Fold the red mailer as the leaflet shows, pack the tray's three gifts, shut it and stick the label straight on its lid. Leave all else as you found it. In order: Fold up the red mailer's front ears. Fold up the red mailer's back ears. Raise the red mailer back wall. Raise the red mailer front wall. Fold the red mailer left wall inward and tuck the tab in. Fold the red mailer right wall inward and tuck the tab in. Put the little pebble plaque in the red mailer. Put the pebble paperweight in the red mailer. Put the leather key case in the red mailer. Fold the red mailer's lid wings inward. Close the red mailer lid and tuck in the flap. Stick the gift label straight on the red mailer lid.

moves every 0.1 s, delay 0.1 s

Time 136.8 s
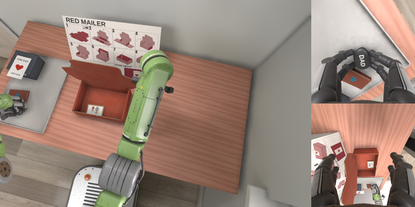C573 R490689319478597505480501402126t518425647i518574647m482574647r482426647e479650245 L335742317500600500413500450034t518522647i518471647m482473647r482526647e359693244

L500500498t500489496
L500494498
L500485499
L500471500i500517496
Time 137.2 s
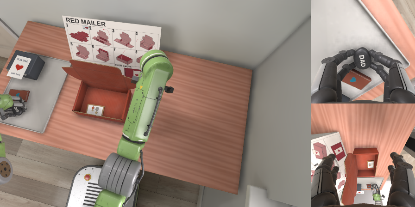C573 R490689319478597505480501402126t518425647i518574647m482574647r482426647e479650245 L335742316500600500413500450032t519521646i518473646m482475646r482525646e359693244

L500461499500501500500
L503457500500502500500
L509458502500503500500
L526469505499509500500
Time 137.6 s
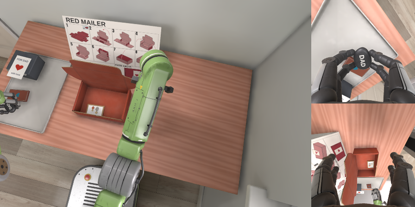C573 R490689319478597505480501402126t518425647i518574647m482574647r482426647e479650245 L336727317500600501413500451032t519521646i518473646m482475646r482525646e359689247

L543482509499516500500
L554492512500520500500
L559498513500521499500
L560500514500522499500
